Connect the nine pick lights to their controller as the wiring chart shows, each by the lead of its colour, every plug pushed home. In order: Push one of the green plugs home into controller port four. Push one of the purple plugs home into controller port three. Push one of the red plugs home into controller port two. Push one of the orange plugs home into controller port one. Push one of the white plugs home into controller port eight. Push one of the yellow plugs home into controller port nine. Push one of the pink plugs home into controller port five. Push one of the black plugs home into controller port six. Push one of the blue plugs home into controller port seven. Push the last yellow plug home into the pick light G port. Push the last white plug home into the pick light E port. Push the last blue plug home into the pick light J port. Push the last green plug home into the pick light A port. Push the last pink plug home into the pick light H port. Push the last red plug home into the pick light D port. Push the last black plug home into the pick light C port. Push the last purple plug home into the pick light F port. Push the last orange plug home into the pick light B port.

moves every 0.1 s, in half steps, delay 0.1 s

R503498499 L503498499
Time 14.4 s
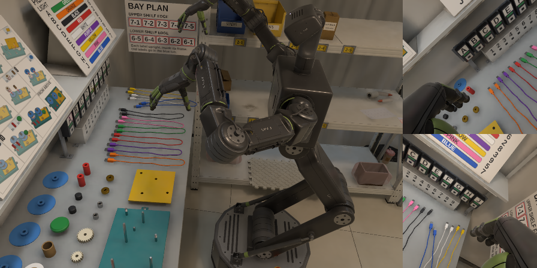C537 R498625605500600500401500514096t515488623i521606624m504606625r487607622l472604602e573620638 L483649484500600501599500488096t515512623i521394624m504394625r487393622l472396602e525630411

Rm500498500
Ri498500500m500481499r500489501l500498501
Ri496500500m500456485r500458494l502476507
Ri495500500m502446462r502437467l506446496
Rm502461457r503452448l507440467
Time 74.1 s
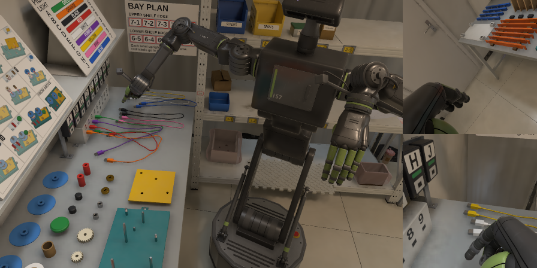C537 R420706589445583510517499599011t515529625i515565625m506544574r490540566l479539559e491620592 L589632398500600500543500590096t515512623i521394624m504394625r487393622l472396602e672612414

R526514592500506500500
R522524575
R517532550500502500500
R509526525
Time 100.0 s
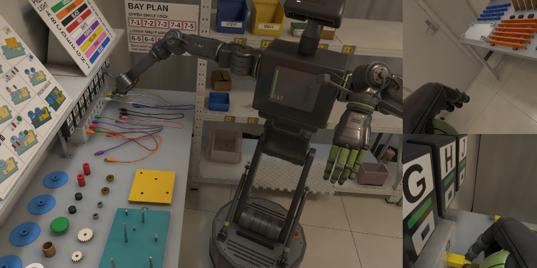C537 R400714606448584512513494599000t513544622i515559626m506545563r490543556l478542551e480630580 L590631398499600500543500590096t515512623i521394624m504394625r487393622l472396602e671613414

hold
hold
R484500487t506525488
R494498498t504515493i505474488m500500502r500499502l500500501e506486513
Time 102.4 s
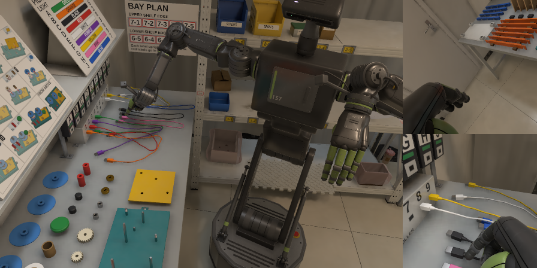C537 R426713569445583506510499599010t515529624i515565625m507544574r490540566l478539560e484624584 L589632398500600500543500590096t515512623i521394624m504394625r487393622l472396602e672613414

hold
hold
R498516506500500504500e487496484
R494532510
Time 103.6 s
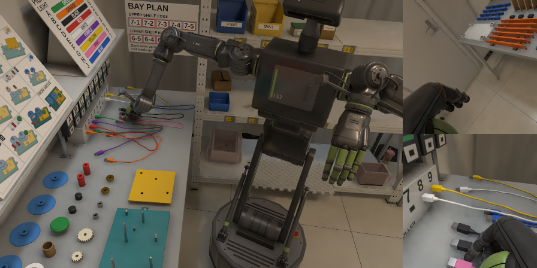C537 R422721570443582506510499599004t516533625i515561625m507544574r490540566l478539560e479626577 L589632397500600500543500590096t515512623i521394624m504394625r487393622l472396602e672612414

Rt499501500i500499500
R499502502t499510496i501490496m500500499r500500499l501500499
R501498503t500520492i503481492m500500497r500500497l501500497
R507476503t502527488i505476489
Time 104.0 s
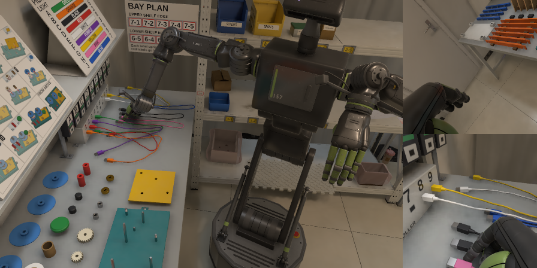C537 R422721570443582506510500600002t517535624i516559625m507544573r490540565l479539559e479626577 L589632397500600500543500590096t515512623i521394624m504394625r487393622l472396602e672612414

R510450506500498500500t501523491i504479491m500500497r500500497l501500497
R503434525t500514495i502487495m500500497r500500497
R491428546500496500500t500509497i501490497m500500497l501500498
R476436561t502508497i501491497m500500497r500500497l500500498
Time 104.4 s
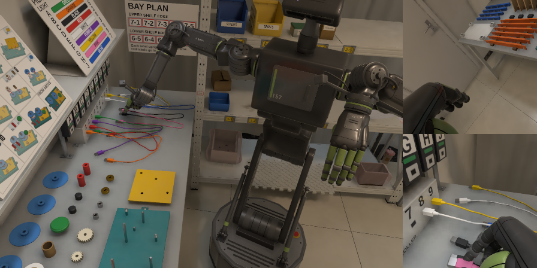C537 R422711574443582506509499600000t515537623i516558624m507544569r490540561l479539555e484623584 L589632398500600500543500590096t515512623i521394624m504394625r487393622l472396602e672612414

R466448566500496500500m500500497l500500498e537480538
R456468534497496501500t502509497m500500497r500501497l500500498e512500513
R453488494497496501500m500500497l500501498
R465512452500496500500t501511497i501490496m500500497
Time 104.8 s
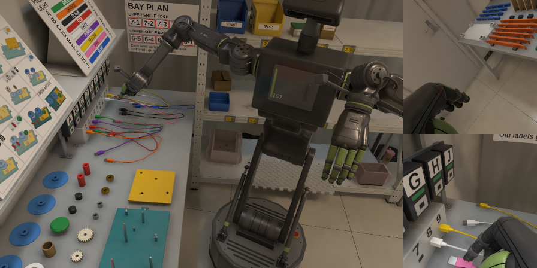C537 R413702584443582503506501600000t516537623i516558625m507544565r490540558l479539553e490619591 L589631398500600500543500590096t515512623i521394624m504394625r487393622l472396602e672612414

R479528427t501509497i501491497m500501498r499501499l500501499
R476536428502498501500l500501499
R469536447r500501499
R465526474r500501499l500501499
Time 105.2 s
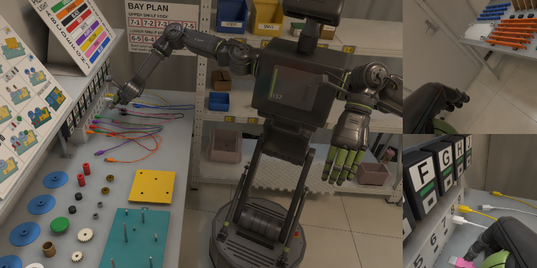C537 R407709570443582502504500600000t516537623i516558625m507545563r490541557l478541551e482624581 L589632397500600500543500590096t515512623i521394624m504394625r487393622l472396602e672612414

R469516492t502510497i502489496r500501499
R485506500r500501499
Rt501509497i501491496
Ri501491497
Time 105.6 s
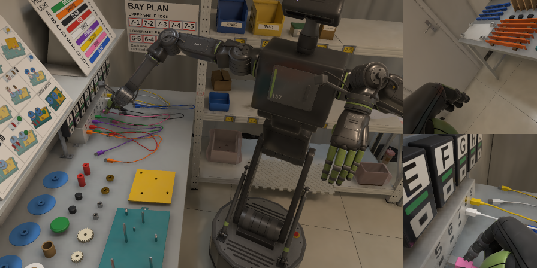C537 R401712568443582502504500600000t517537624i516558625m507545563r490543556l478542551e477627574 L589632398500600500543500590096t515512623i521394624m504394625r487393622l472396602e672612414

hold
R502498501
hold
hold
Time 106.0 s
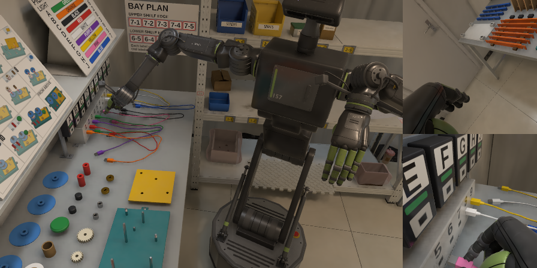C537 R401712568443582502504500600000t516537623i516558625m507545563r490543556l478542550e477627574 L589632397500600500543500590096t515512623i521394624m504394625r487393622l472396602e672612414

hold
hold
hold
hold
